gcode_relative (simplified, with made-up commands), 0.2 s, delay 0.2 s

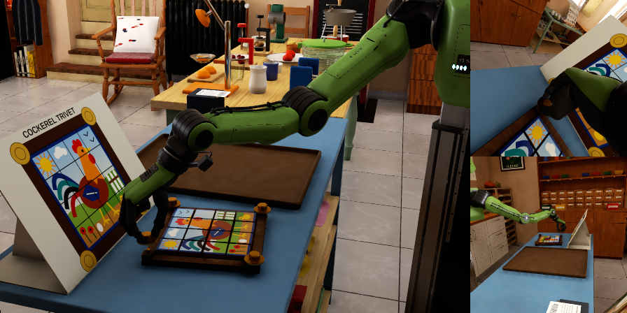R 715 -380 72, 0 0 -100, 87 -49 0, 15, tips 15 32 124, 24 61 125, 6 63 125, -10 43 56. Base. Camera 1318 353 605, -71 -60 -37, -65 76 1

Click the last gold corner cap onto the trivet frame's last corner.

G91 G1 X-0.6 Y0.6 Z-6.4 A-0.3 B-0.3 C0.8 S0.1
